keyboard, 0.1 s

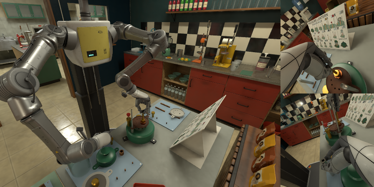R -230 586 562, -39 60 70, 89 7 44, 5, tips 15 32 136, 18 58 136, 7 49 68, -11 47 60. L 16 492 666, 2 100 0, -100 1 -10, 4, tips 17 -38 134, 26 -57 135, 5 -61 134, -11 -46 60. Base. Camera 700, 0 48 88, 100 0 0

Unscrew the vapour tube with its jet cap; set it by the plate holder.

R> index 1 1 0 L> a1 w1 e5 thumb 0 1 1 middle 0 -1 -1
